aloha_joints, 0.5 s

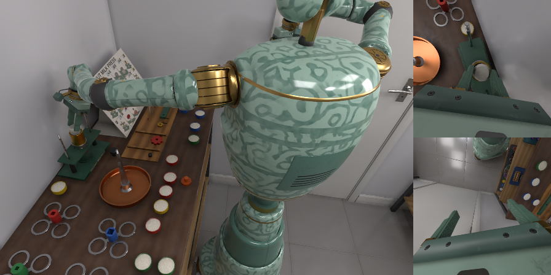R joints 110 46 -98 112 -111 110 -150, 404 -197 401, 0 0 -100, 0 100 0, 110. L joints 60 64 -67 51 92 -102 -37, 392 684 196, -21 34 -91, 84 54 1, 37. Torso joints 499. Base. Camera -535 432 892, 71 -23 -67, -28 -96 4
[1.047, 1.116, -1.169, 0.882, 1.605, -1.777, -0.654, 0.34, 1.925, 0.806, -1.714, 1.958, -1.946, 1.915, -2.623, 1.00, 0.499, 0.000, 0.000, 0.000]

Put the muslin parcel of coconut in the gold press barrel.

[1.026, 1.099, -1.171, 0.856, 1.588, -1.738, -0.671, 0.31, 1.925, 0.806, -1.714, 1.958, -1.946, 1.915, -2.623, 1.00, 0.499, 0.000, 0.000, 0.000]
